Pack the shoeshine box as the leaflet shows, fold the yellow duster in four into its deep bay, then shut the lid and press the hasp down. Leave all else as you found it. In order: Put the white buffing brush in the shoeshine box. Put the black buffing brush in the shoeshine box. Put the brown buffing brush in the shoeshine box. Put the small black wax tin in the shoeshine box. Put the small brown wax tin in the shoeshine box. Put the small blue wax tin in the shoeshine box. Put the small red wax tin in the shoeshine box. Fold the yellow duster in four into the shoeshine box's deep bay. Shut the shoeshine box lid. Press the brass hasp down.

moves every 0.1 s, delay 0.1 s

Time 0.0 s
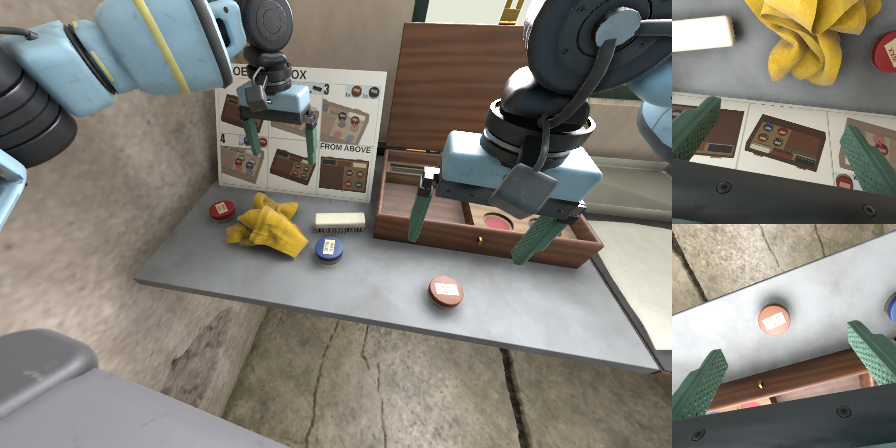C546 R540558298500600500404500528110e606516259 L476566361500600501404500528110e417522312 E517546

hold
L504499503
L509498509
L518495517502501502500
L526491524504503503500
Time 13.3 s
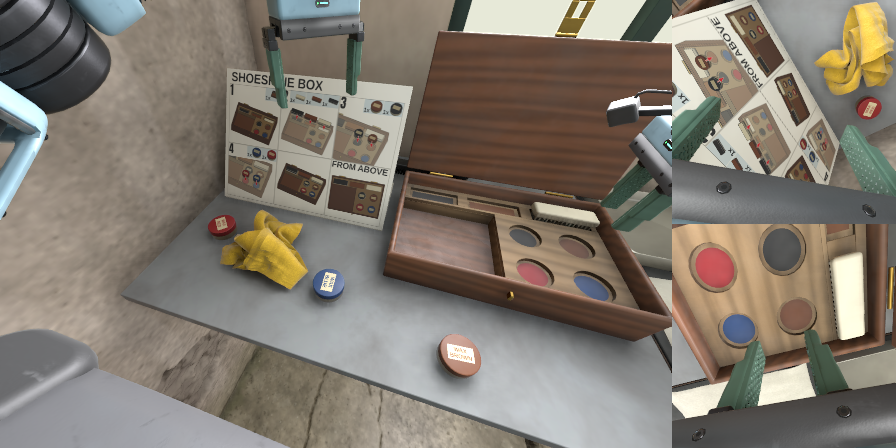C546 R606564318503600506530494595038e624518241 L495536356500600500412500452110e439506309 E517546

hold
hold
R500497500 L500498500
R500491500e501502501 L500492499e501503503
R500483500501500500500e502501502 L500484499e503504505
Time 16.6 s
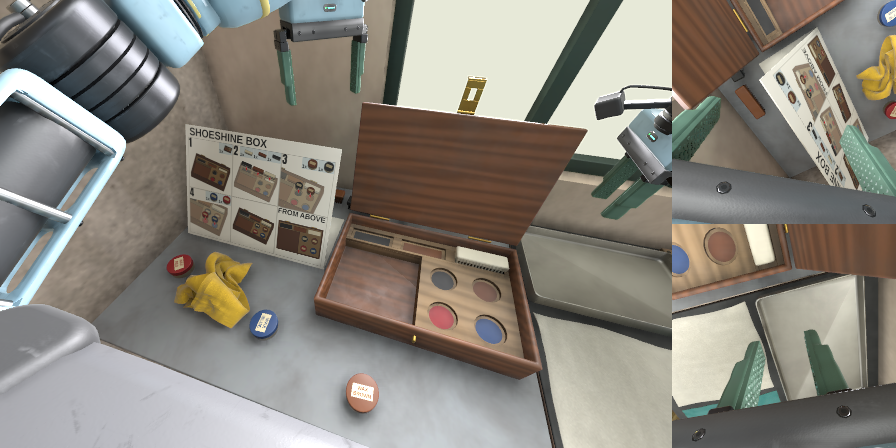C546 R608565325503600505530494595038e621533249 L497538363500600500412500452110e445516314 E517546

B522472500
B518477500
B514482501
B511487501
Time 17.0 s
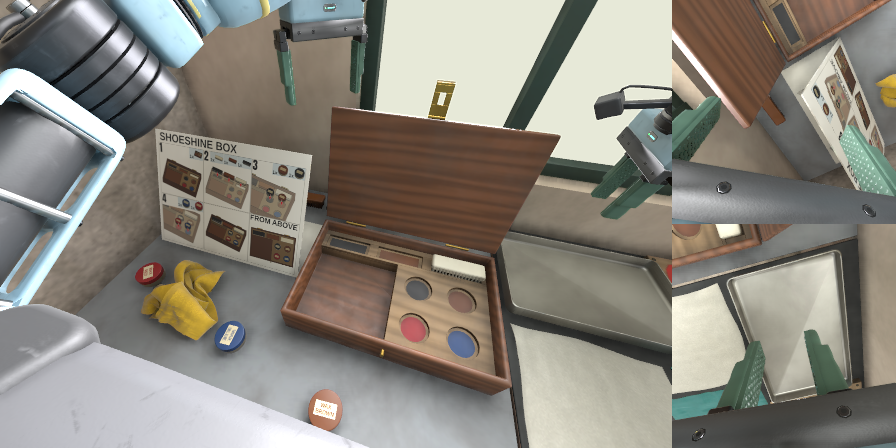C546 R608565325502600505530494595038e622533250 L497538363500600500412500452110e445516314 E517546

B506492500
hold
hold
hold
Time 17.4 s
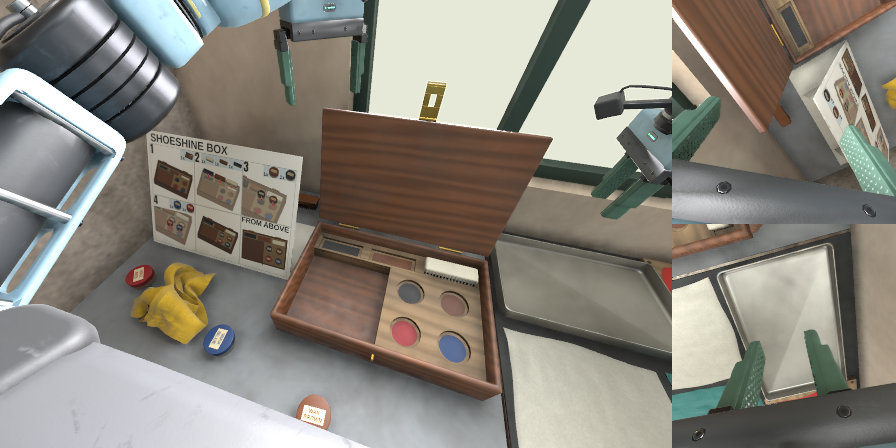C546 R608565325503600505530494595038e623533250 L497538363500600500412500452110e447516315 E517546

hold
hold
hold
hold
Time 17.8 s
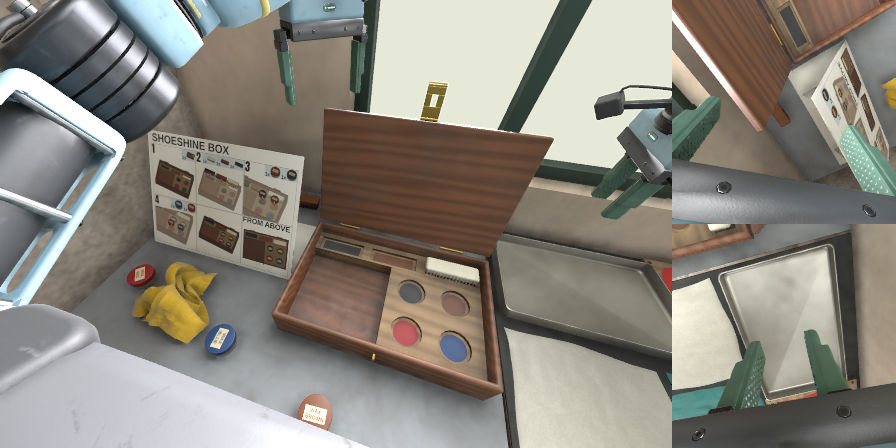C546 R608565325503600505530494595038e623533250 L497537363500600500412500452110e447516315 E517546

hold
hold
L497498510506501500500
L493495520514503500500e485491499
L488491530521506500500
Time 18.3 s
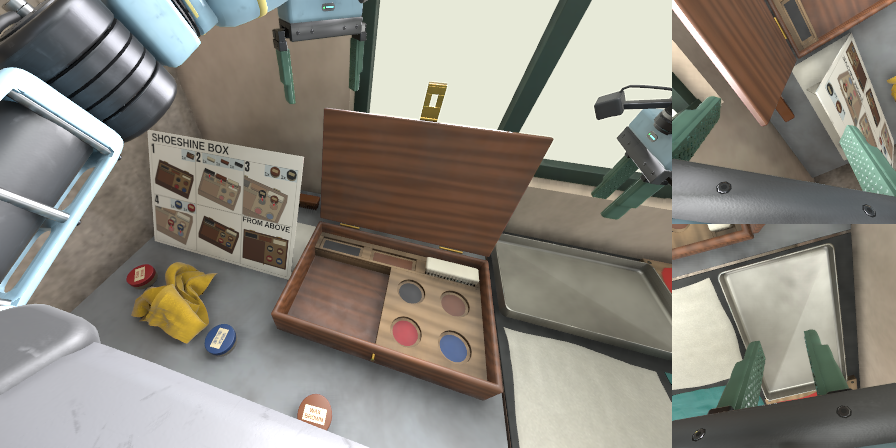C546 R608565325503600505530494595038e623533250 L496537366500600506412503453110e446515315 E517546

L485487536526508500500
L485484539529509501500
L486480536529511502500
L488477532528512503500
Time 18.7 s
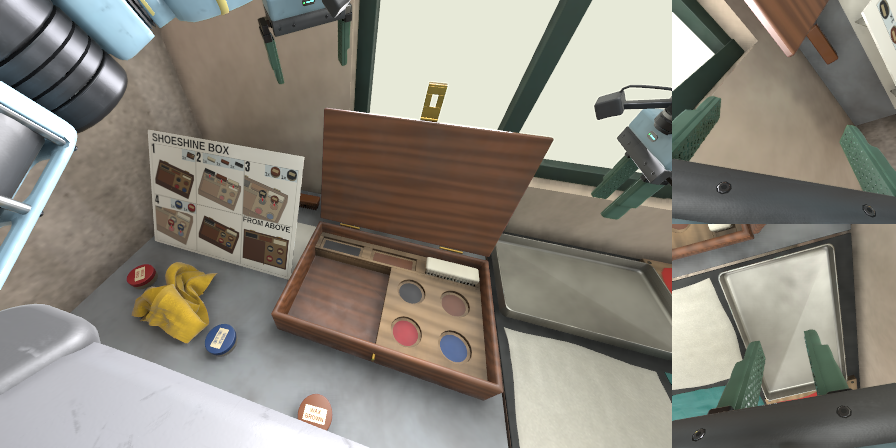C546 R608565325503600505530494595038e624533250 L491531382503590544406518469110e435513314 E517546

L489475527527512504500
L491473523527513506500
L494471519527514507500
L496470514527515508500
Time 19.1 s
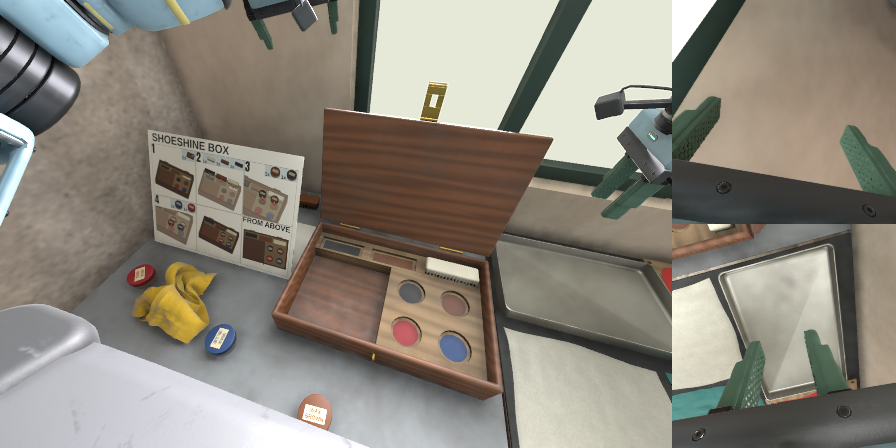C546 R608565325503600505530494595038e624533250 L486520393509565575402518497110e423514313 E517546

L498470509526515509500
L501470504525514510500
L503470500525514510500
L505470496524515511500
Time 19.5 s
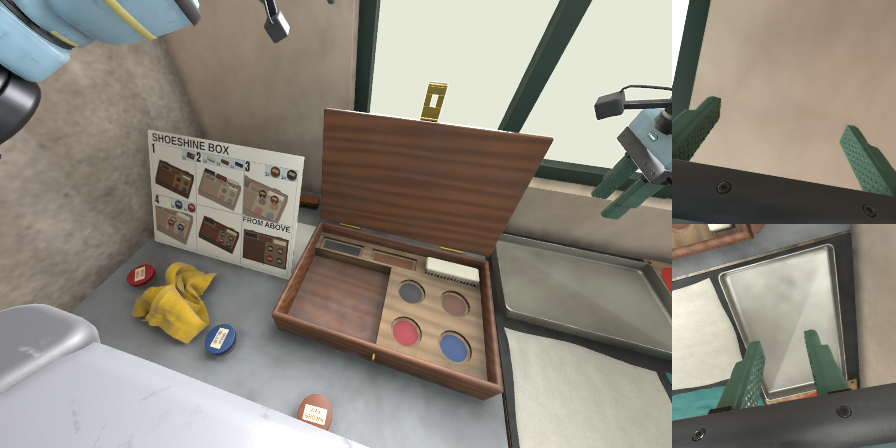C546 R608565325503600505530494595038e624533250 L486508396520538590402503520110e412516311 E517546

L507471492524515512500e481501493
L508472488524514513500
L510474485524513513500
L511476482524513514500
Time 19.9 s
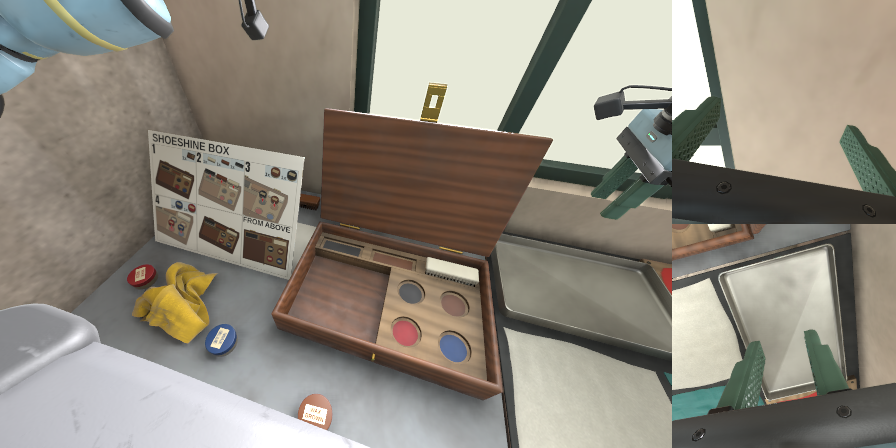C546 R608565325503600505530494595038e624533250 L490494391539505592413470539110e404517309 E517546

L512477480524513514500
L512479478524512514500
L513482476524512515500
L513484475524512516500
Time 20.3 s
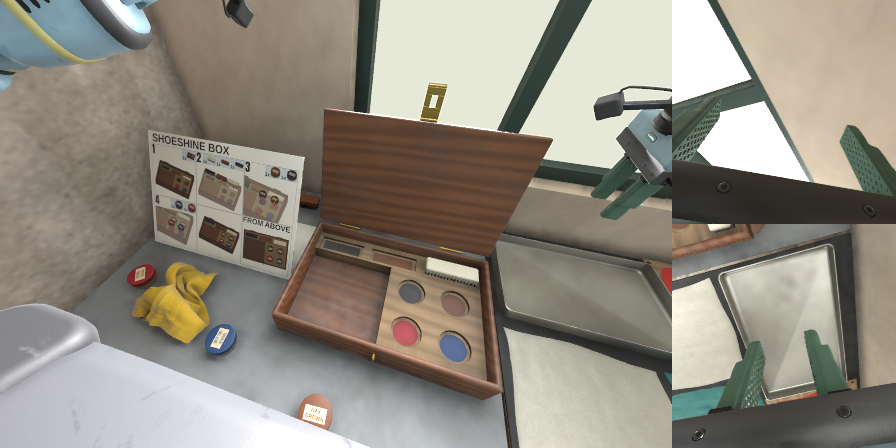C546 R608565325503600505530494595038e624533250 L495485382557484580430439537110e398519306 E517546

L513486475524511517500
L513490474524510517500
L513493474524509517500
L512496477524508517500
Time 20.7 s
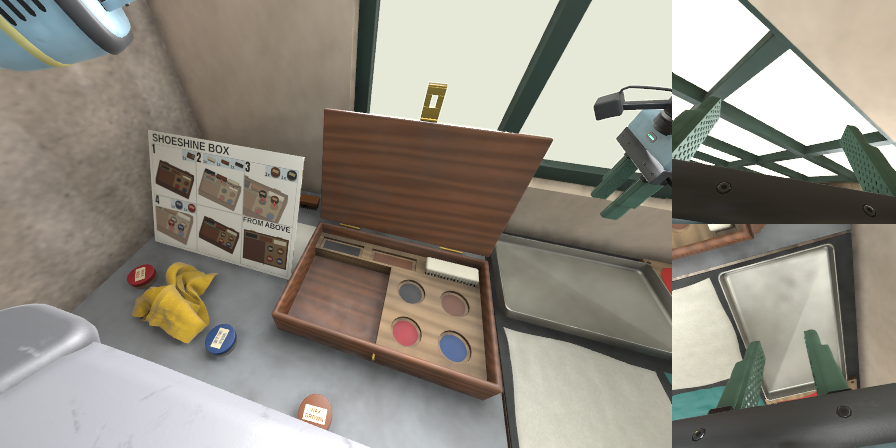C546 R608565325503600505530494595038e624533250 L501480370575474561454413519110e394518304 E517546

L511498478523508517500
L510501480523508518500
L509502482524507519500
L508505485523506519500
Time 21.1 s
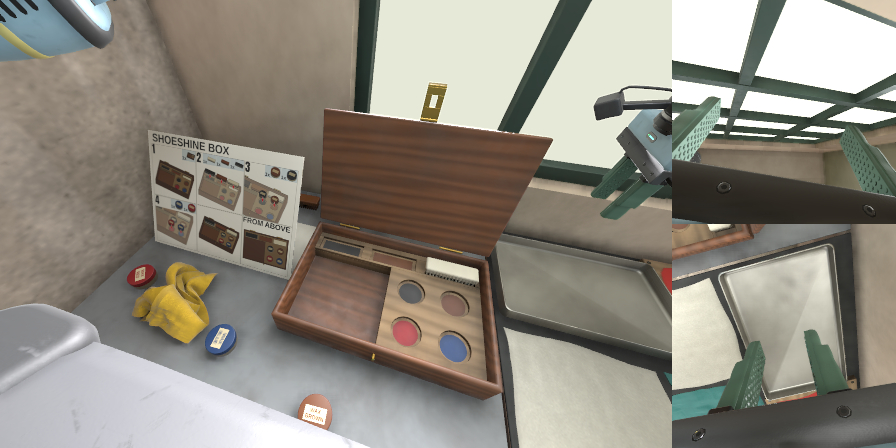C546 R608565325503600505530494595038e624533250 L505480361588477542480403488110e392514301 E517546

L506508488522505519500e501489495
L504510492522505520500e503489496
L502512497522504521500e504486495
L500511501522503521500
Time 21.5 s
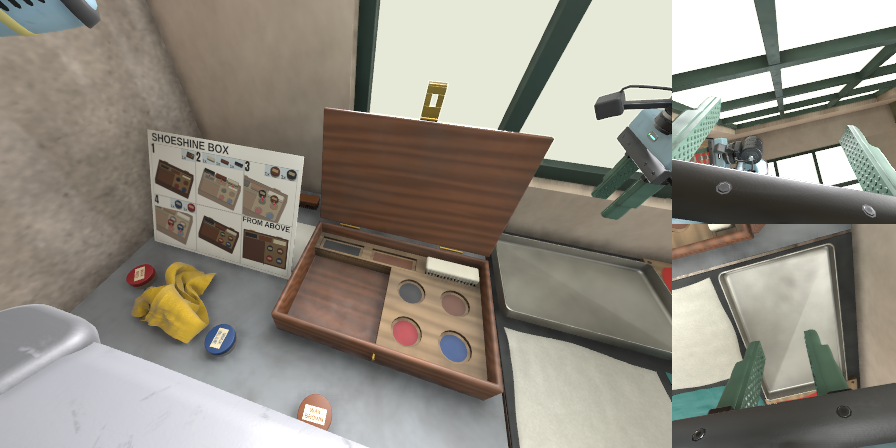C546 R608565325503600505530494595038e624533250 L507483356595492529506410456110e393508298 E517546

L498513505521503523500
L494513510520502523500e508489499
L490512514519501523500e508495502
L486512519518500525500e510498505
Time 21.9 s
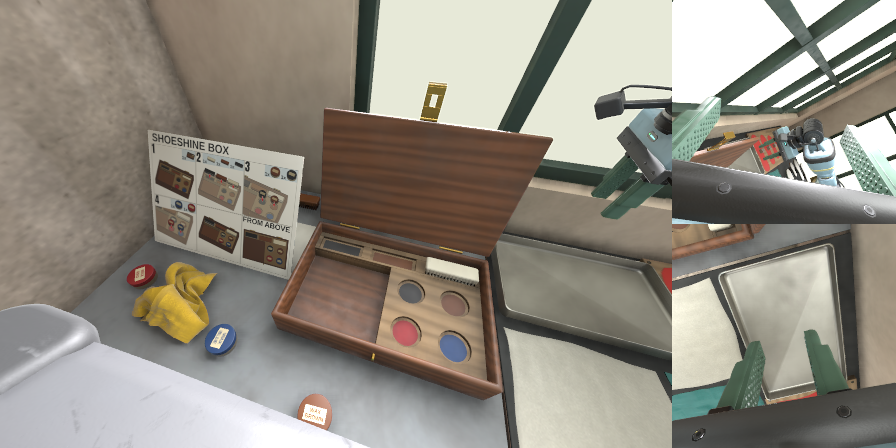C546 R608565325503600505530494595038e623533250 L505489359595516526530436429110e396503297 E517546

L481511523517498526500e511498506
L476509526515497526500e513497506
L471506528513496527500e515496505
L465504528511494528500e517493505
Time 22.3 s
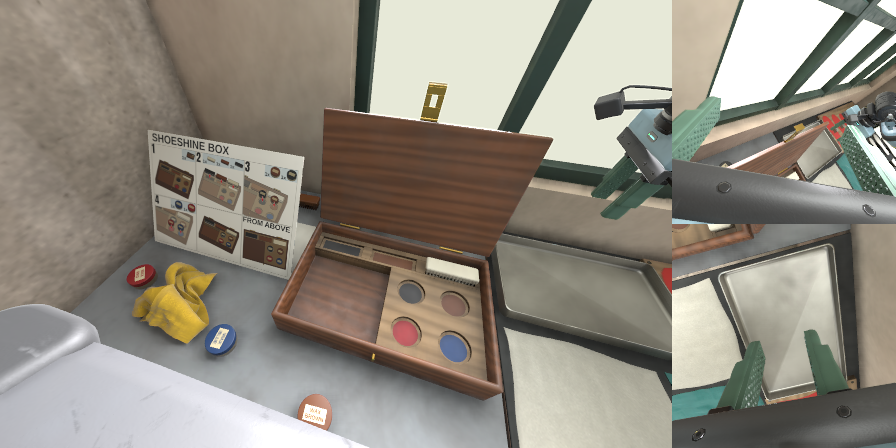C546 R608565325503600505530494595038e623533250 L495493370583544535550471418110e400502299 E517546

L459500527509493529500e519491504
L452497524506492529500e521486501
L450495520503490528500e522482497
L456493512501491522500e518485497
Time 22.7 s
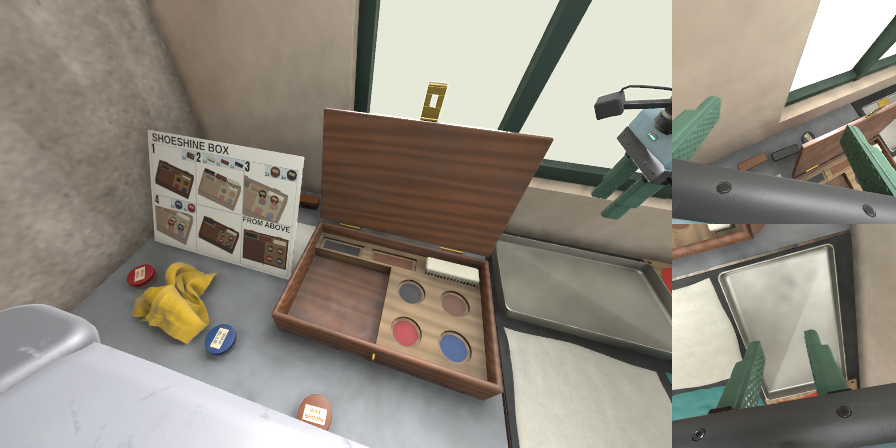C546 R608565325503600505530494595038e623533250 L479493380558566548562502422110e409498301 E517546

L468494505499493515500e514490498
L482497502499496509500e509495500
hold
L500500500
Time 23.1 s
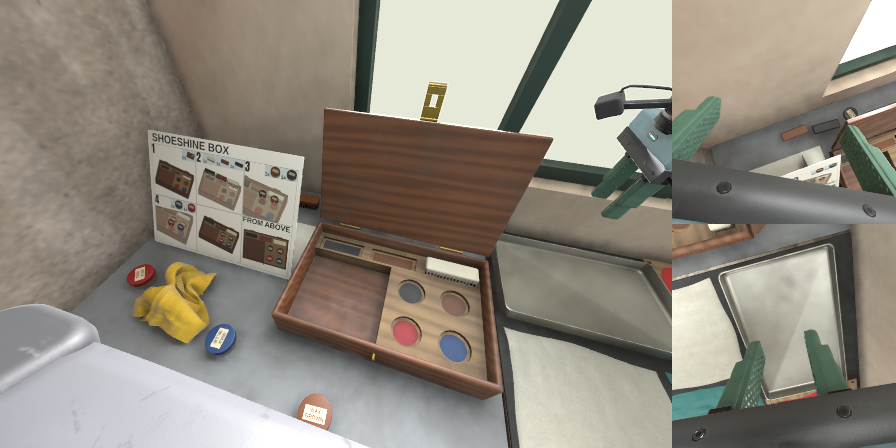C546 R608565325503600505530494595038e624533250 L464490384535578553567519428110e415493300 E517546

hold
R499500499 L501500499
R495500494500502500500 L505503494499501500500
R490500487500505500500 L511507486499503501500
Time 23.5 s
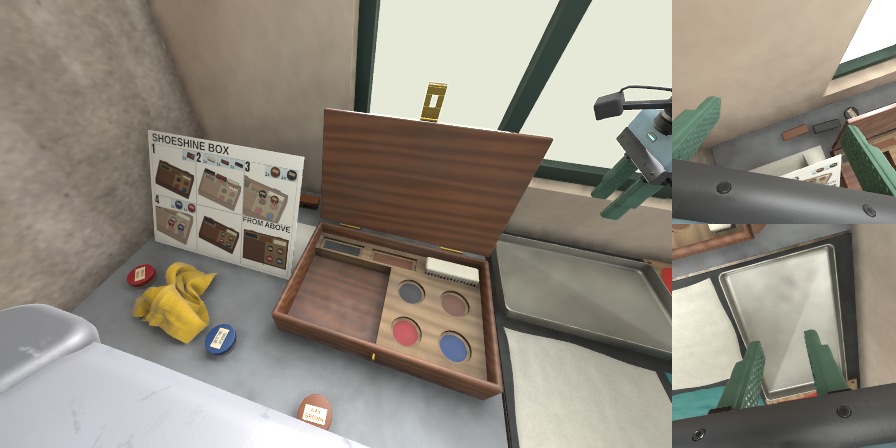C546 R608565325503600505530494595038e624533250 L465491383534578553567519428110e415493300 E517546

R482499479500511501500e509495487 L519511476498507504500e492508502
R476499472499515501500e510493484 L526515467496510505500e495512506
R476500469499517501500e509496485 L529518464495512506500e498509506
R475500470499519501500 L530518461495514508500
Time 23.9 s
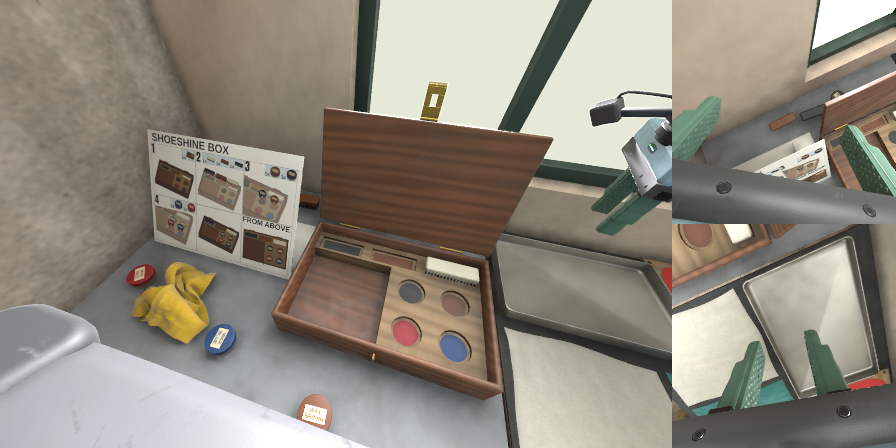C546 R600565315503600504547495588038e627532245 L474496372535582545557519420110e411496301 E517546

R476499471499519501500 L530518461494514508500
R475500470499519501500 L531520460494515508500
R475500471499519502500 L530519461494515508500
R475499471499519502500 L530519461494515508500
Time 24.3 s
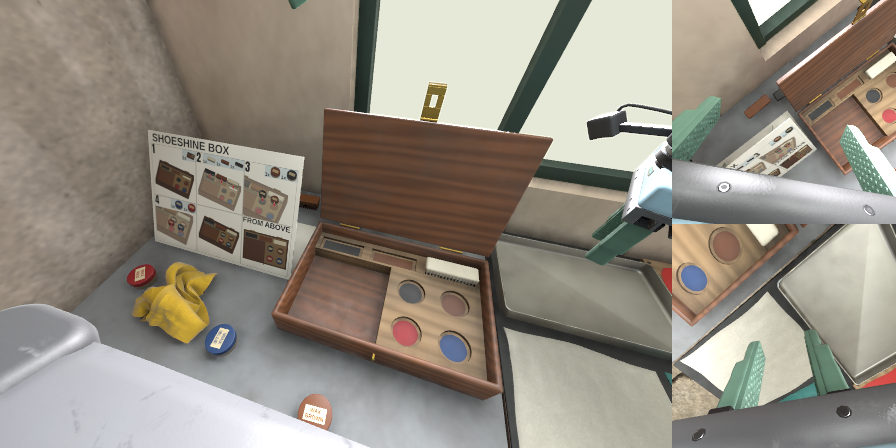C546 R589565302503600503570496571038e630532240 L487505354533589531536519408110e413497303 E517546

R476499470499518501500 L530519460494515508500
R476499471499516501500 L529519460494515508500
R479500476499513501500e501495496 L529519461494515508500e519498503
R485500482499509501500 L529518461494514507500e522496502
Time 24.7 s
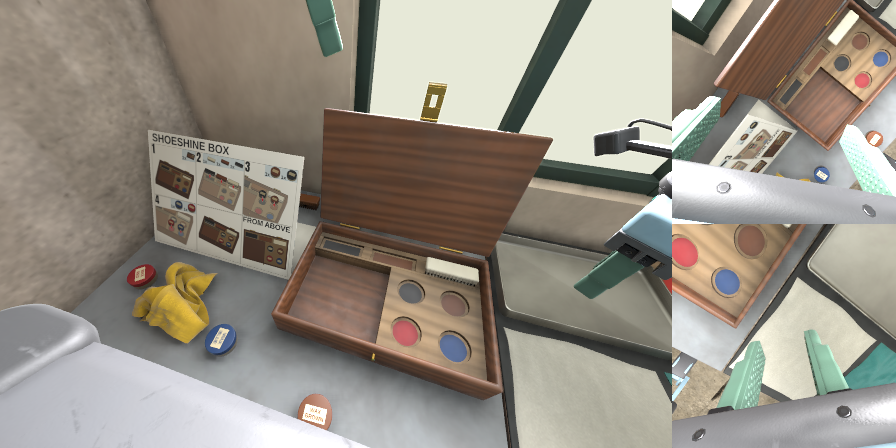C546 R580565290502600501585498553038e632531237 L498512339527595518515514402110e419497305 E517546

R493500490 L528517462495513507500
R498500497 L526517465496511506500
L521513474497507504500
L514508483498504502500
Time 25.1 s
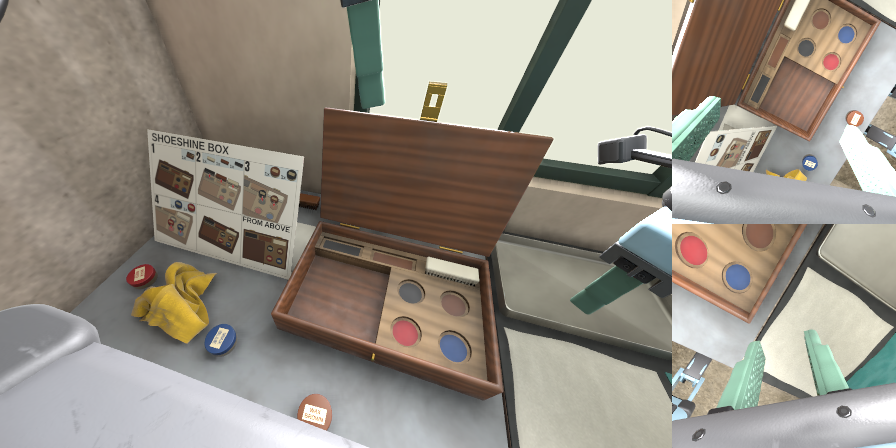C546 R576565285501600500589499546038e632530236 L511521321518598505493507400110e429496306 E517546

L506504491
hold
hold
hold
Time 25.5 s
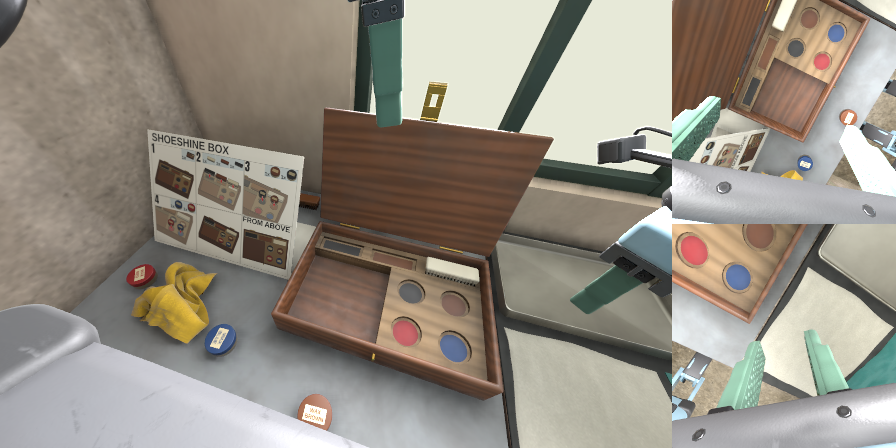C546 R576565285501600500589499546038e632530236 L513522318517598504491506401110e432496306 E517546

B500501501
B504504509
B510511525
B516519542
B520525554
